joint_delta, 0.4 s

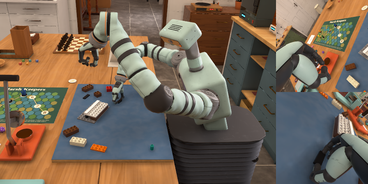R joints 80 74 -58 125 99 -61 33, 487 -114 15, -10 6 -99, 56 83 0, 17, tips 14 18 90, 14 57 91, 6 37 58. L joints 128 71 -56 81 136 -115 57, 586 203 369, 0 0 -100, -90 44 0, 0, tips 15 -30 90, 15 -48 92, 5 -37 62. Torso joints 94. Base. Camera 442 1098 775, -4 -87 -50, -100 3 3

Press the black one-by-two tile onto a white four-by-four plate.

R508503503501512495501485t500508498i502490496m500500497 L501500500500501499501500t500500500i500500499m500500500 B500500500
